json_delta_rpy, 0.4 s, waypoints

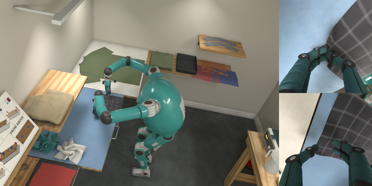R 484 -141 860, -1 0 -100, -48 88 1, 36, tips 0 -27 145, 12 26 146, -12 26 146. L 495 134 818, 0 0 -100, -72 -70 0, 0, tips 0 9 146, 12 -4 147, -12 -3 146. Base. Camera 124 1560 2351, 3 -77 -64, -98 -14 13

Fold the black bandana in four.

{"right": {"position": {"x": 30.6, "y": -1.6, "z": -12.0}, "rotation": {"roll": 0.0, "pitch": -0.3, "yaw": 14.8}, "thumb": {"thumb_x": 0.0, "thumb_y": -0.1, "thumb_z": -0.1}, "index": {"index_x": 0.0, "index_y": -0.3, "index_z": 0.1}, "middle": {"middle_x": 0.0, "middle_y": -0.3, "middle_z": -0.1}}, "left": {"position": {"x": -0.6, "y": 0.7, "z": -3.5}, "rotation": {"roll": -0.4, "pitch": 0.0, "yaw": -0.1}, "thumb": {"thumb_x": 0.0, "thumb_y": -24.9, "thumb_z": -14.6}, "index": {"index_x": 0.0, "index_y": 18.9, "index_z": -10.3}, "middle": {"middle_x": 0.0, "middle_y": 16.2, "middle_z": -8.9}}, "base": {"forward": 0.8, "left": 0.5, "turn_left": 0.0}}
